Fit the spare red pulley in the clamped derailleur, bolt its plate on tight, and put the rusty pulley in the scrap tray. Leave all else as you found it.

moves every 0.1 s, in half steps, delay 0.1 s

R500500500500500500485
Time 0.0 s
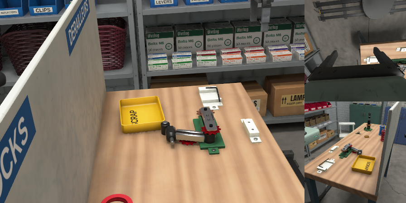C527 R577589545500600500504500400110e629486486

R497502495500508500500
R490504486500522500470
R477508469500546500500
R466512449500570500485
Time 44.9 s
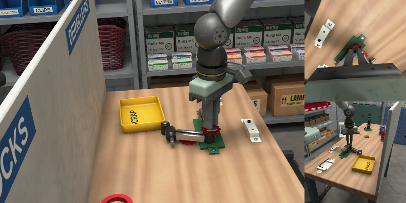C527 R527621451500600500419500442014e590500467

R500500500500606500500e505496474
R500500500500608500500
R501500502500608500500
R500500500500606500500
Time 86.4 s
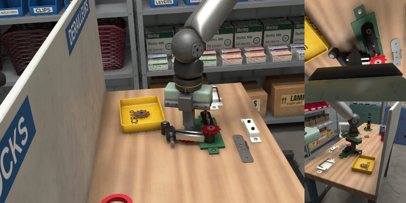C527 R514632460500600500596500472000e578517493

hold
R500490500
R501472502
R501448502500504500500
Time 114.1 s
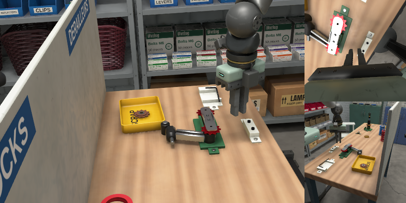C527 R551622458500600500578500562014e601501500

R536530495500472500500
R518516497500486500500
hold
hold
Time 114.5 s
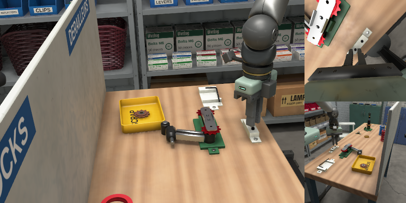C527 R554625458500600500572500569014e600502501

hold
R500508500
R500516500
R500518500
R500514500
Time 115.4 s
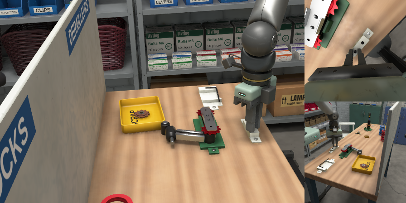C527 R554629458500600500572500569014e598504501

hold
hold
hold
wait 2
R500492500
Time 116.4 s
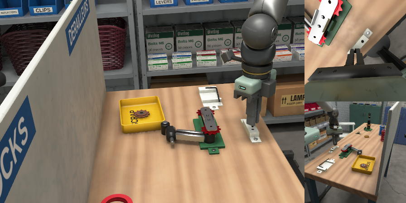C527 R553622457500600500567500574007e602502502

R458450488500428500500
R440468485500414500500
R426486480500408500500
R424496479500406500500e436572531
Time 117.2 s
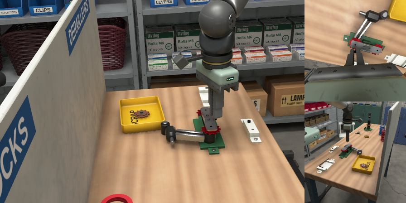C527 R528615451500600500451500587007e585523513

R491516498501482502500
R498512501
hold
hold
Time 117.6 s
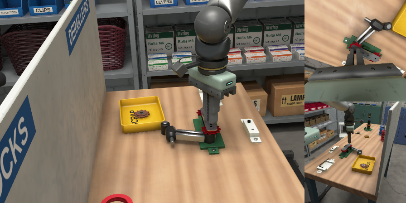C527 R527618451500600500444500583007e583524513

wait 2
R500504500
R500508500
R500510500
R500510500
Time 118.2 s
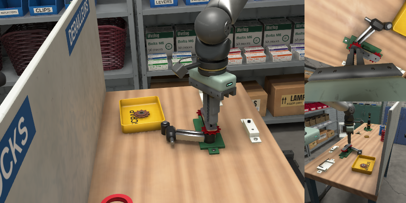C527 R527619451500600500445500583007e583525513

R500510500
R500508500
R500504500
hold
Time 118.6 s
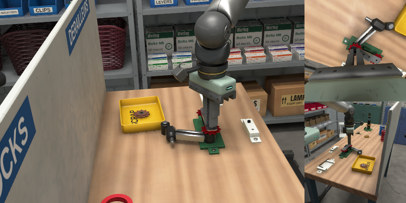C527 R527620451500600500445500583007e582526513

hold
R500502500500546500500
R500502500499592498500e505474478
R500502500499606498500
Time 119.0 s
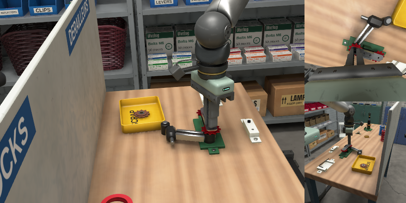C527 R527620451500600500476500597007e583523510

R500502500500606500500
R500502500500608500500e508468467
R502502499500608500500
R500502500500606500500
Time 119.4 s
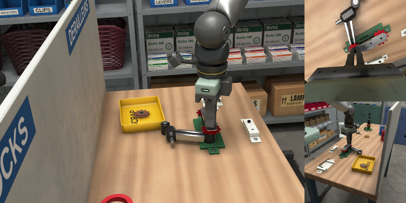C527 R527620451500600500555500583007e585515503

R500502500500606500500
R500502500500608500500e507476463
R499502498500608500500
R499502498500608500500
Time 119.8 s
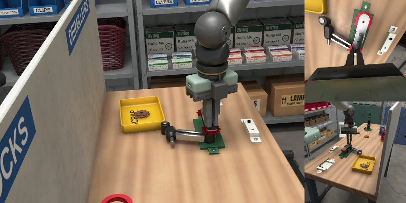C527 R527620451500600500600500506007e587509494

R499502498499606498500
R499502498499606498500
R499502498500606500500
R499502498500608500500e505486465
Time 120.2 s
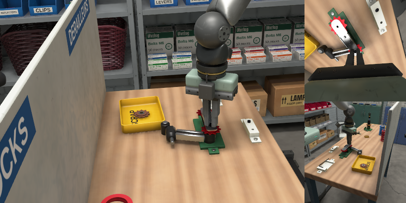C527 R527620451500600500579500439007e588504485

R499502498500608500500
R499502498500606500500
R499502498500606500500
R500502500500608500500
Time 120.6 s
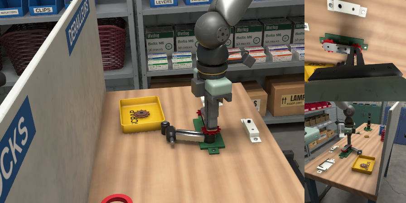C527 R527620451500600500509500400007e589501477

R500502500500608500500
R500502500500606500500e503496472
R500502500500606500500
R500502500500608500500
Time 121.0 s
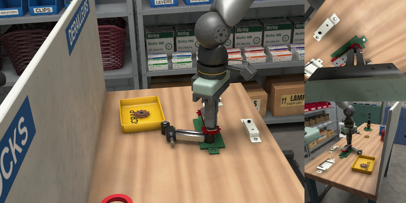C527 R527620451500600500433500426007e591500469

R500502500500608500500
R500502500500606500500
R500502500500606500500
R500502500500608500500
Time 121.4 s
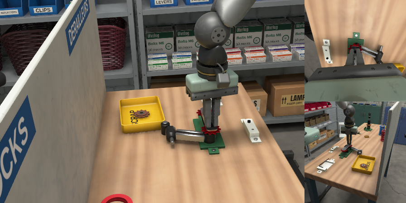C527 R527620451500600500400500499007e592499462

R500502500500608500500
R500502500500606500500e502500477
R500502500500606500500
R500502500500608500500
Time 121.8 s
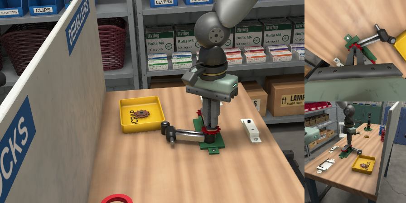C527 R527621451500600500439500580007e592499455

R500502500500600500510
R500502500500562500507
hold
hold
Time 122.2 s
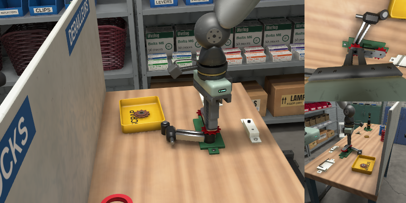C527 R527621451500600500473500596014e593500451

R500500500500492500500
R500500500500454500500
R500500500500412500500
R501500502500396500500
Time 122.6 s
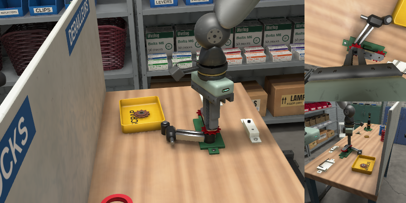C527 R527621451500600500442500582014e592499453

R500500500500394500500
R500500500500392500500
R500500500500392500500
R500500500500392500500
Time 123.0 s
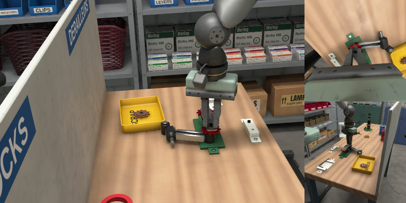C527 R527621451500600500401500513014e592499460

R500500500500392500500
R500500500499394498500
R500500500499394498500
R500500500500394500500
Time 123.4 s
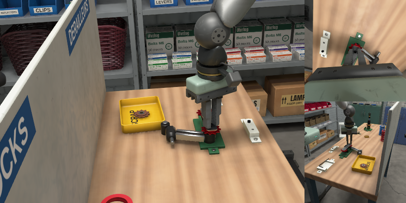C527 R527621451500600500423500436014e591500466

R500500500500392500500e496504538
R500500500500392500500
R501500502500394500500
R502500499500394500500
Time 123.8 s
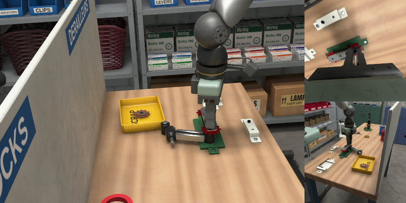C527 R527621451500600500495500400014e590501474

R500500500500394500500
R500500500500392500500e492514541
R500500500500392500500
R498500501500394500500
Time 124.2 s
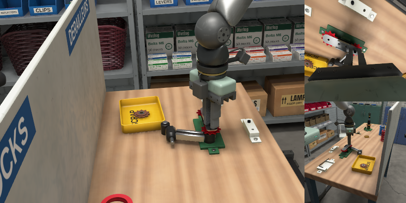C527 R527621451500600500577500436014e588503483

R499500498500394500500
R500502500500392500500
R500500500500392500500
R500500500500394500500e491524544
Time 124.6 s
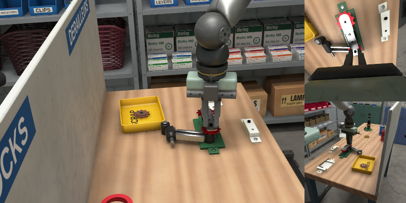C527 R527621451500600500600500503014e587507491

R500500500500394500500
R500500500500392500500
R500500500500392500500
R500502500500394500500
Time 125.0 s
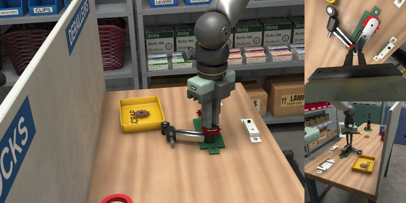C527 R527621451500600500565500576014e585513500

R500502500500394500500e490536542
R500500500500392500500
R500500500500392500500
R502500499500394500500
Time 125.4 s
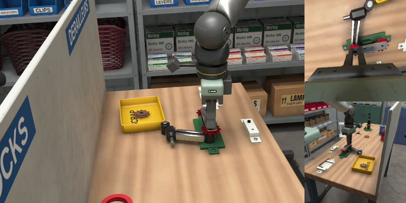C527 R527621451500600500489500599014e583520508

R500500500500402500500
R500500500500438500500
Re497512511
hold
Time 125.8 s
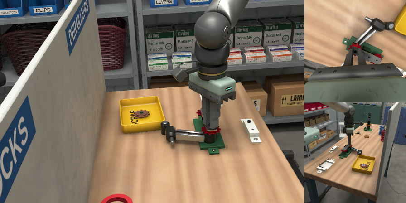C527 R527621451500600500444500583014e582525512

R500500500500500500486
hold
R500500500
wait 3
R500500500500546500500
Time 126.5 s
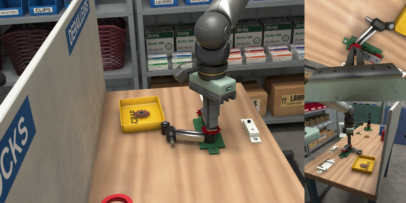C527 R527621451500600500444500583007e582525513

R500500500500592500500
R500500500500606500500
R500500500500608500500
R500500500500608500500e508470467
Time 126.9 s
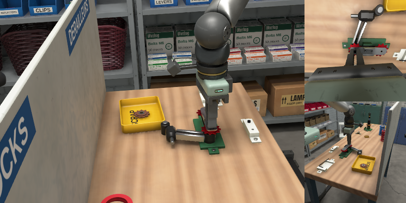C527 R527621451500600500506500600007e584517505

R500500500500606500500
R500500500500606500500
R500500500500608500500
R500500500500608500500
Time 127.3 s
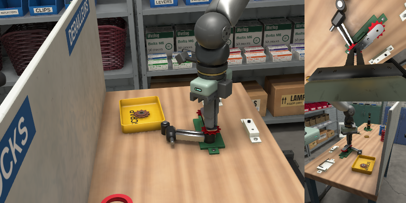C527 R527621451500600500578500563007e586511497

R500500500500608500500e507478465
R500500500500608500500
R500500500500606500500
R500500500500606500500
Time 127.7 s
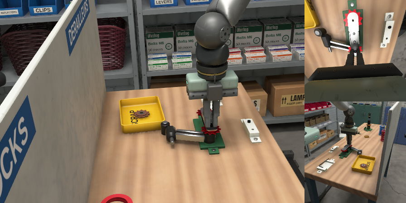C527 R527621451500600500599500485007e587506489

R500500500500606500500
R500500500500608500500
R500500500500608500500
R500500500499606498500e504492468
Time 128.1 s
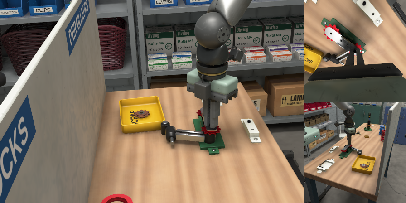C527 R527621451500600500556500417007e589502479

R500500500499606498500
R500500500500608500500
R500500500500608500500
R500500500500606500500
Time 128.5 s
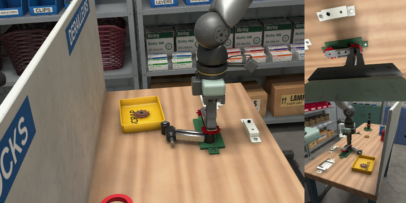C527 R527621451500600499478499403007e590500472

R500500500500606500500e503496472
R500500500500606500500
R500500500500608500500
R500500500499608498500
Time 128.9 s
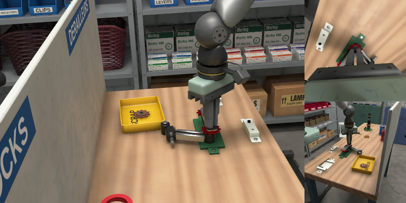C527 R527621451500600500413499450007e591499465

R500500500499606498500
R500500500502606499500
R500500500502606499500
R500500500500608500500e504500474
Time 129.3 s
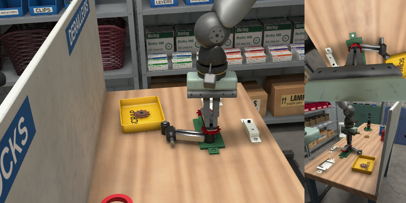C527 R527621451500600500404500529007e592499457

R500500500500608500500
R500500500500606500500
R500500500500600500510
R500500500500562500507
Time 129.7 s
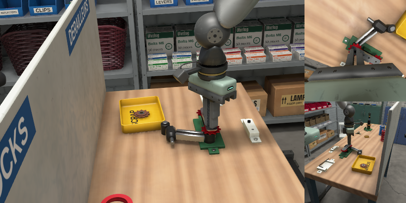C527 R527621451500600500465500594017e593500451

R500500500500512500500
R500500500500456500500
R500500500500414500500
R500500500500396500500
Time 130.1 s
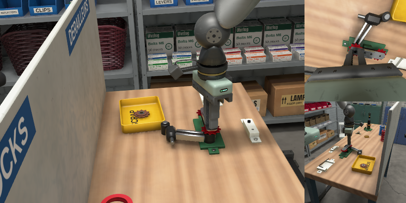C527 R527621451500600500451500587014e592499453

R500500500500392500500e495498536
R500500500500392500500
R500500500500392500500
R500500500500392500500
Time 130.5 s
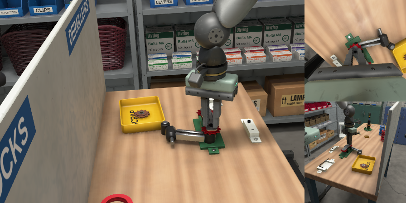C527 R527621451500600500401500513014e591499460

R500500500500394500500
R500500500500394500500
R500502500500392500500e496504538
R500500500500392500500
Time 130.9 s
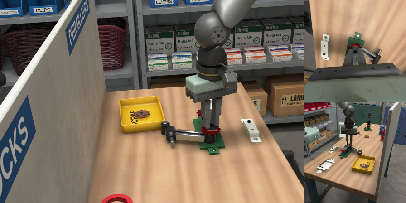C527 R527621451500600500417500444014e590500467

R500500500500394500500
R500500500500394500500
R501500502499394498500
R500500500499394498500
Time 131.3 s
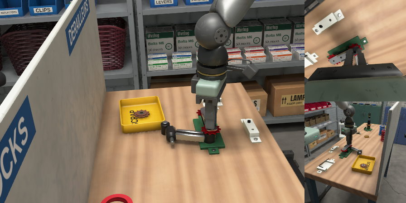C527 R527621451500600500485500401014e590501474

R499500498500392500500e492512541
R500500500500392500500
R501502502500394500500
R500500500498394501500
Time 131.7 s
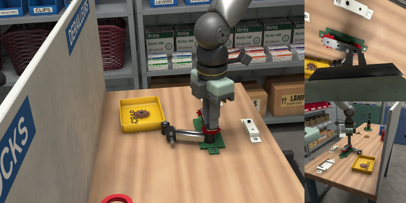C527 R527621451500600500562500422014e588504483

R502500499500392500500
R500500500500392500500
R499500498500394500500e491522544
R499500502500394500500
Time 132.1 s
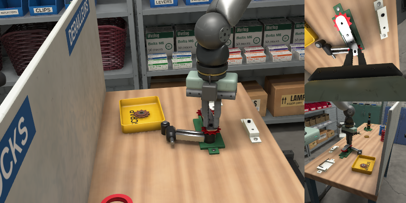C527 R527621451500600500600500503014e587508492

R501502502500394500500
R499502498500394500500
R500500500500392500500
R500500500500392500500e493532543
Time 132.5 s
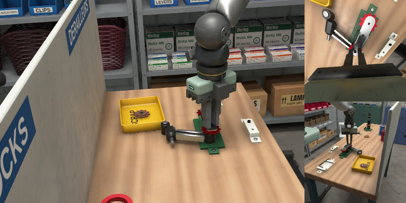C527 R527621451500600500573500568014e585513500

R500500500500392500500
R500500500500394500500
R500500500500394500500
R502502499500392500500
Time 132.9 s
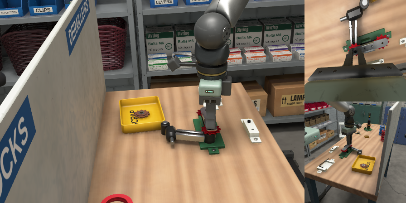C527 R527621451500600500500500600014e583520508

R500500500500400500500e492538533
R500500500500438500500
hold
hold
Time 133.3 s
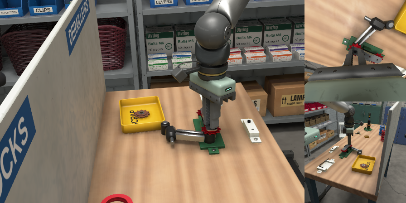C527 R527621451500600500445499583014e582526513

R499500498500500500486
hold
hold
hold
